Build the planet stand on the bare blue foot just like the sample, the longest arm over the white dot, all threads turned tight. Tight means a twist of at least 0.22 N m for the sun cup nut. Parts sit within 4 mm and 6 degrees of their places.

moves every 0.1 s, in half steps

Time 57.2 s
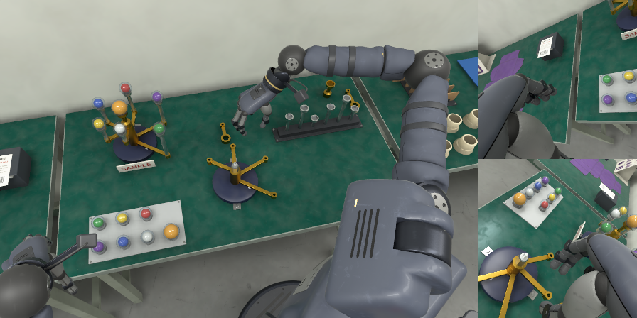C557 R512694403500600493403498475044t515517624i524576625m507576625r490540566l478539560e611639400 L410671297500600500567500425096t515512623i521394624m504394625r487393622l472396602e432670214

R561490561499572498500e580514477
R563496560499572498500e572528478
R563500560500572500500e565530478
R564502559500572500500e554532479
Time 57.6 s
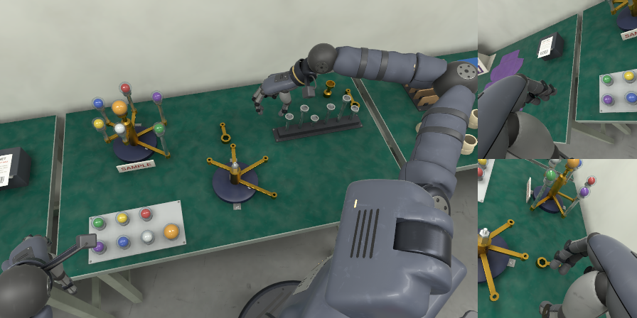C557 R526693417496600493404498529044t515517624i524576625m507576625r490540566l478539560e628644395 L410671297500600500567500425096t515512623i521394624m504394625r487393622l472396602e432670214

R565506556499572498500e548532480
R567508555499572498500e542528481
R567512555500572500500e531518482
R568514553500572500500e524516485
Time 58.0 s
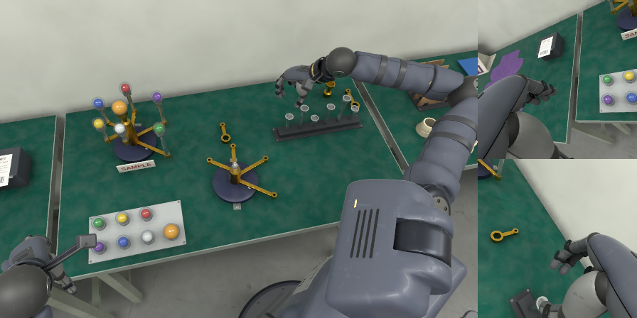C557 R540694429492600495434499575044t515517624i524576625m507576625r490540566l478539560e638650390 L410671297500600500567500426096t515512623i521394624m504394625r487393622l472396602e432670214

R569516550499572498500e516520492
R569520550499572498500e507516496
R570522547499572498500
R571522546499572498500
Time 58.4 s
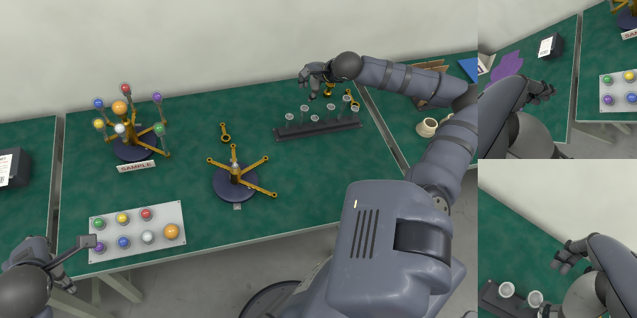C557 R556698440490600499483499599044t515517624i524576625m507576625r490540566l478539560e641654388 L410671297500600500567500426096t515512623i521394624m504394625r487393622l472396602e432670214

R572524544499572498500
R571526542499574498500
R571528542499574498500
R570530540499572498500
